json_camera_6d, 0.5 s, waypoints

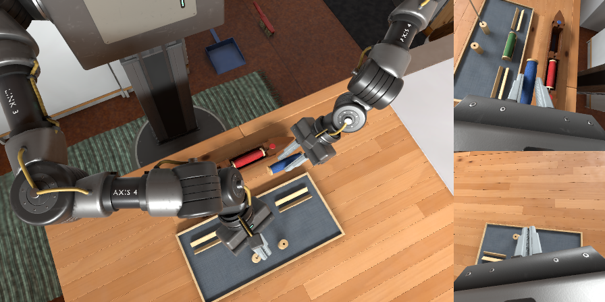R 80 219 719, 44 72 53, -73 64 -26, 3. L 154 28 858, -56 55 62, -44 -83 34, 24. Base. Camera 935, 0 -38 -93
{"right": {"position": [0.080, 0.219, 0.719], "rotation": [0.526, 0.274, -0.805, -0.725, 0.639, -0.256], "gripper": 0.003}, "left": {"position": [0.154, 0.028, 0.858], "rotation": [-0.704, 0.086, -0.705, -0.438, -0.833, 0.337], "gripper": 0.024}, "base": [0.000, 0.000, 0.000]}

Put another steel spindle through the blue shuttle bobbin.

{"right": {"position": [0.060, 0.191, 0.721], "rotation": [0.344, 0.396, -0.852, -0.721, 0.693, 0.031], "gripper": 0.000}, "left": {"position": [0.154, 0.028, 0.858], "rotation": [-0.705, 0.085, -0.704, -0.439, -0.833, 0.338], "gripper": 0.000}, "base": [0.000, 0.000, 0.000]}
